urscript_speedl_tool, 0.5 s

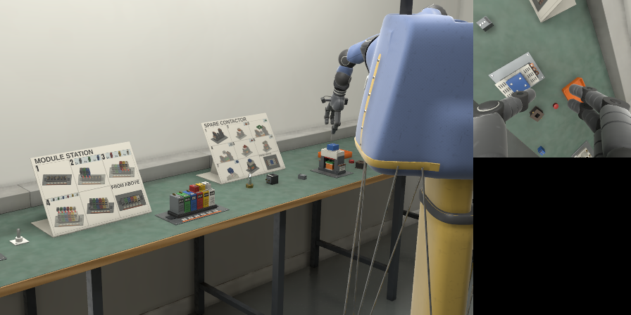R 476 627 3049, -10 94 34, -10 -35 93, 60, tips 0 -42 177, 15 41 178, -15 41 178. Base. Camera 853, 0 25 97, 100 -1 0

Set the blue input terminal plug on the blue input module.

speedl(in_tool([-0.037, 0.008, 0.007, -0.01, -0.02, 0.05]), a=5)
rq_move(153)
set_thumb([0.000, 0.000, 0.000])
set_index([0.000, 0.000, 0.000])
set_middle([0.000, 0.000, 0.000])
set_base([0.000, 0.000, 0.002])
